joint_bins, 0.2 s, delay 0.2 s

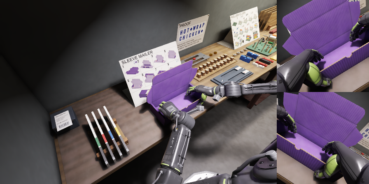R joints 28 44 -60 113 1 -50 73, 476 -118 842, 25 24 -94, 96 9 28, 75, tips 15 2 124, 21 92 125, 4 92 125, -13 92 122, -27 91 108. L joints 22 31 -54 111 -3 -57 64, 476 62 843, 26 -23 -94, -96 8 -28, 75, tips 15 -2 124, 21 -92 125, 4 -92 125, -12 -93 122, -28 -93 107. Torso joints 468. Base. Camera 116 441 1495, 64 -34 -69, -52 -85 -7

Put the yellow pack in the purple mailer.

126 130 128 134 127 125 129 175 128 133 128 128 122 128 128 123 128 128 124 128 128 121 130 130 131 126 139 129 118 130 179 128 123 128 128 133 128 128 132 128 128 132 128 128 136 130 128 128 128 128
